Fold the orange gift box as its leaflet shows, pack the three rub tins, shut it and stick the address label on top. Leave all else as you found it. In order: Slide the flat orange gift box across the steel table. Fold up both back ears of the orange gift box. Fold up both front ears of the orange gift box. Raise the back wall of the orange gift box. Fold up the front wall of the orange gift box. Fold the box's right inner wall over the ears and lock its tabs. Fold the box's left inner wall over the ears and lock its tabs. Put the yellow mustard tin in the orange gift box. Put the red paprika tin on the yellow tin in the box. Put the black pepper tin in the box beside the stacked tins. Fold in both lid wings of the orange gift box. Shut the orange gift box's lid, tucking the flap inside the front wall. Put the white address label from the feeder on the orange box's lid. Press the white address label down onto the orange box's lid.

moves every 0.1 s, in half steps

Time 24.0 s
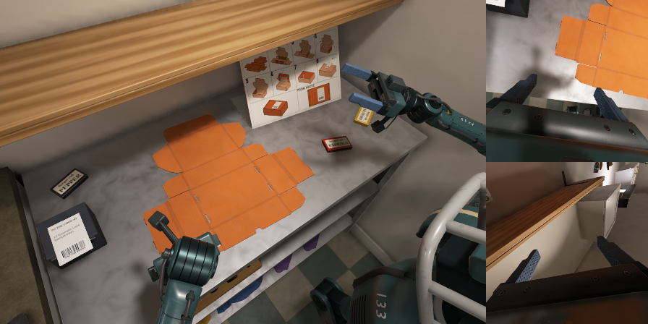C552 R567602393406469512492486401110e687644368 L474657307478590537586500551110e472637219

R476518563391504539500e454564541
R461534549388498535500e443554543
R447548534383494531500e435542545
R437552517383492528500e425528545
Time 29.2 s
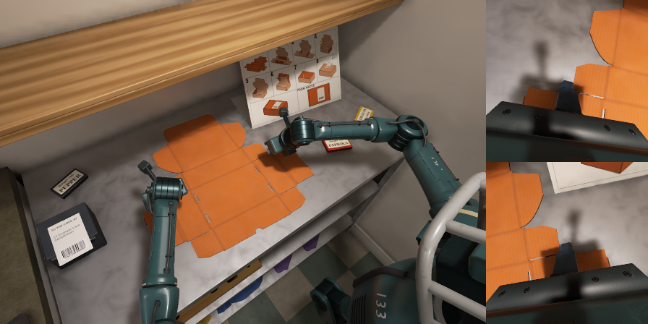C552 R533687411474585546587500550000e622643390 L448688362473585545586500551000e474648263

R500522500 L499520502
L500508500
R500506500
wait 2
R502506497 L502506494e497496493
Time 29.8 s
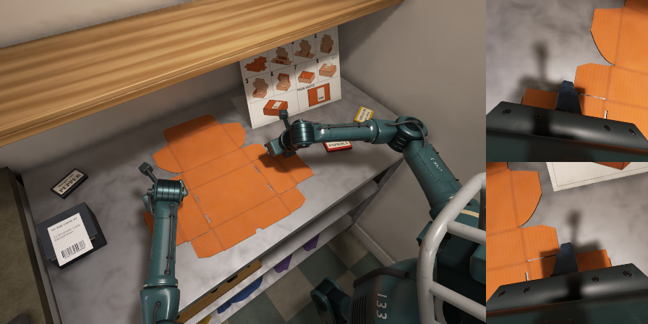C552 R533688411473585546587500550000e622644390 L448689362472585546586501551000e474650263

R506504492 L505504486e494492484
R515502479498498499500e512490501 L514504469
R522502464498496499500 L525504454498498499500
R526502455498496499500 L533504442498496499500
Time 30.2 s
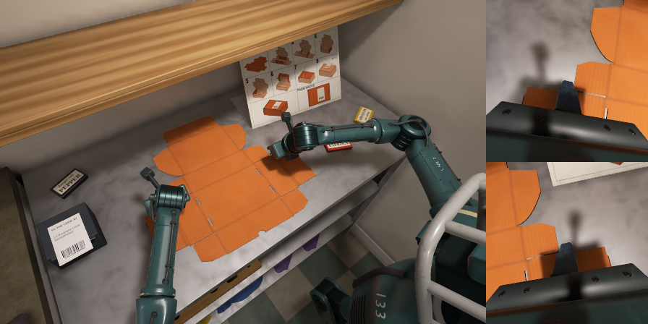C552 R535688407472584546586500551000e625643390 L451688357472584546586500551000e472648257

R529502452498496499500 L538506439498496499500
R531502451498496499500 L540508435497496498500
R529500454498496499500 L539508437497496498500
R522500464498496499500 L532508447497496498500
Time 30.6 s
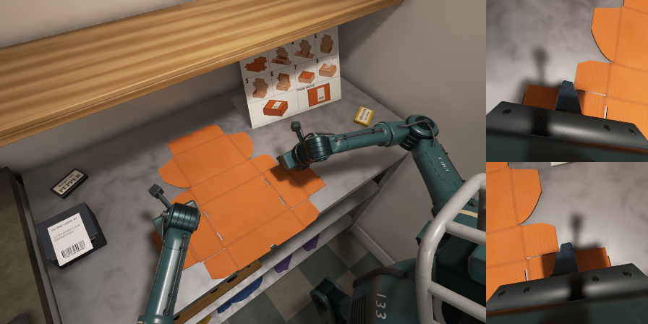C552 R541688397471585545584500554000e630643390 L459688344471584546584500554000e470649244

R514500476 L521508463497496498500
R505502489495500494500 L510508482491498496500
R497502501488500489500 L502508497484498491500
R493502510481500485500 L495508507476498488500
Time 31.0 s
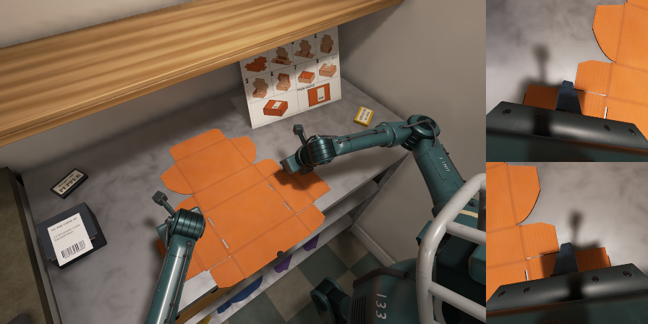C552 R543688394473586542584499555000e630643390 L461688340471586543583500555000e470648243

R491502513476502481500 L492506512473498486500
R489502512478502482500e477498498 L491508513473498486500e511482558
R490504510481500485500e471492497 L493508510476498488500
R494504505488500489500e478490497 L495510507485500494500
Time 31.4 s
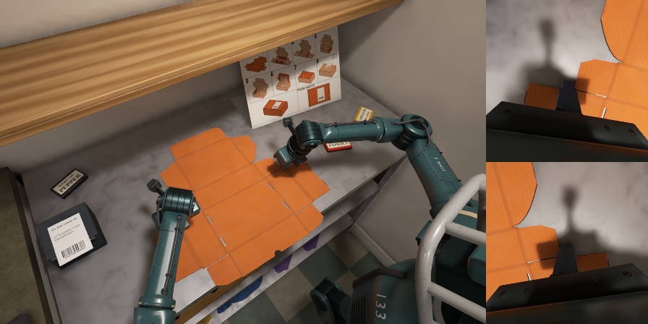C552 R541689396484595528584498554000e623642390 L460689342480594526583502556000e472645254

R496506502 L498510506492500497500
hold
hold
hold
L500496500
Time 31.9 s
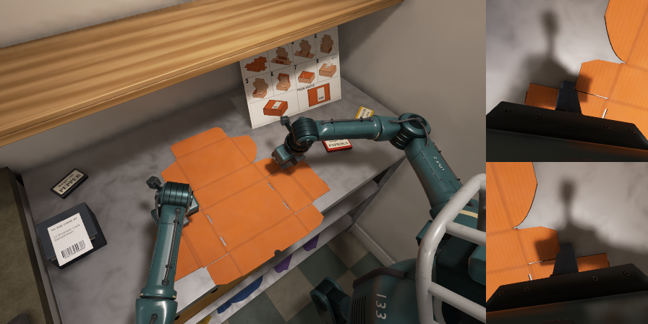C552 R541689397488596525584497554000e622641390 L460689343482596521583504556000e472645257

L501488503
L496480509500502500500
L493482517500504500500
L493500517500504500500
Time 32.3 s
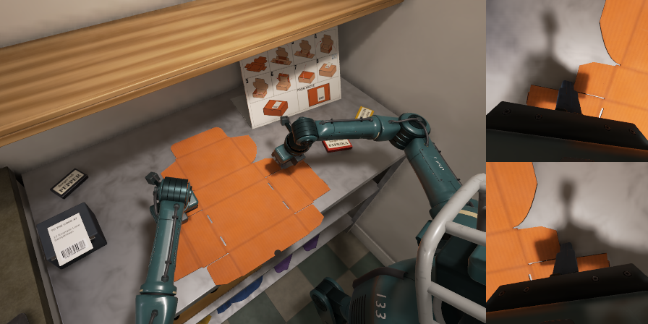C552 R541689397488596525584497554000e622641390 L459687344482596521583504555000e473643259

L496516512500504500500
L498520506
L498516503
hold
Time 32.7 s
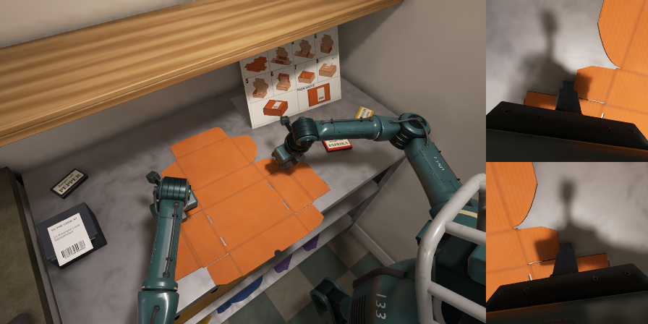C552 R541689397488596525584497554000e622641390 L458689346482596521585504553000e473645260

L500506500
hold
hold
R494504501500502500500 L503506502
R491504499500504500500 L507504505
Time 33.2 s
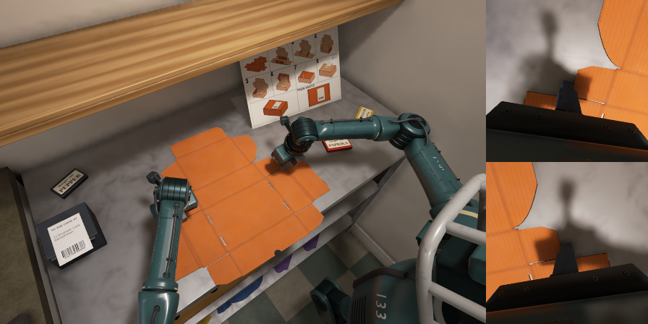C552 R540689396488596525584496554000e622641389 L459689346482596521584504553000e473645260

R486504495500504500500 L512504508
R485504494500504500500 L515504510501500498500
R486500495 L513500509
R487492494 L515492510
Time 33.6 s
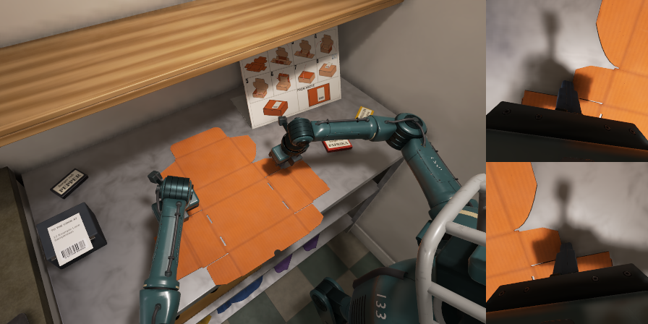C552 R539689396491596526586495551000e619641389 L459689346481596521584505554000e473645261

R486478493 L516478511
R484464489 L521464512
R477456484 L526458515
R477458484 L525460517
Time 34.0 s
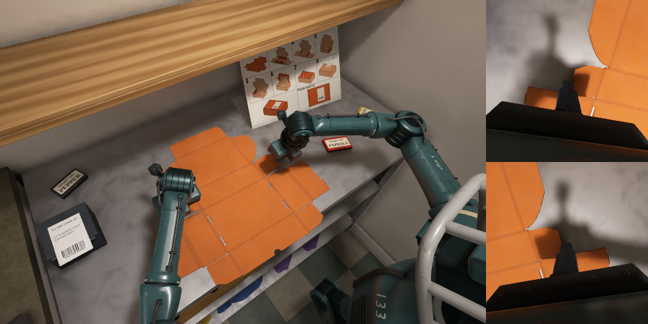C552 R538682396491596526586494551000e617638388 L461683347481596521584505554000e474642262

R488470492 L513472509
R508492503 L497490498
R524518514 L479516488
R529536518 L471534482
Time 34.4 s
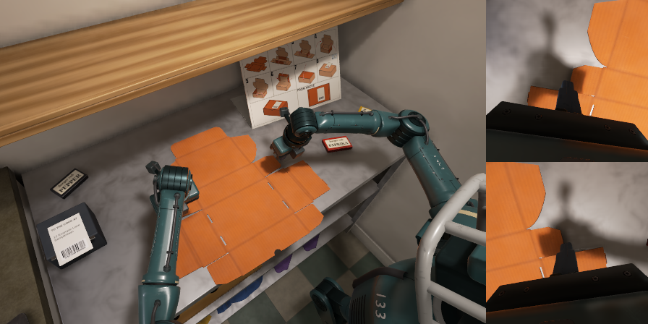C552 R540681397489596525586496552000e619638389 L459681347482596521584504553000e474641262

R520548514 L480548486e493516483
R505548503 L495550497
R493530495 L507532505
R487510491 L513512509
